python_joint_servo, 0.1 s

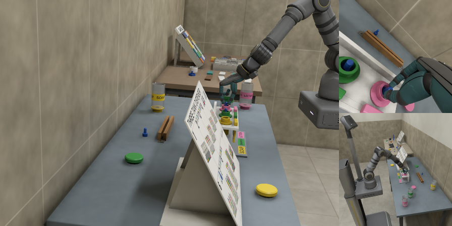R joints -7 27 21 110 -71 34 97, 514 152 135, 0 0 -100, 96 -27 0, 2, tips 13 28 105, 13 50 106, 6 37 58. Torso joints 579. Base. Camera 683 1686 539, 3 -96 -29, -100 -5 6
arm.servo_j([-0.121, 0.477, 0.373, 1.916, -1.238, 0.590, 1.696])
arm.gripper.move(0.002)
arm.move_thumb(0.013, 0.028, 0.105)
arm.move_index(0.013, 0.050, 0.106)
arm.move_middle(0.006, 0.037, 0.058)
torso.move(0.579)
base.move(0.000, 0.000, 0.000)

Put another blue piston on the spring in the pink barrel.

arm.servo_j([-0.115, 0.475, 0.380, 1.902, -1.217, 0.600, 1.672])
arm.gripper.move(0.006)
arm.move_thumb(0.013, 0.025, 0.105)
arm.move_index(0.013, 0.054, 0.106)
arm.move_middle(0.006, 0.036, 0.058)
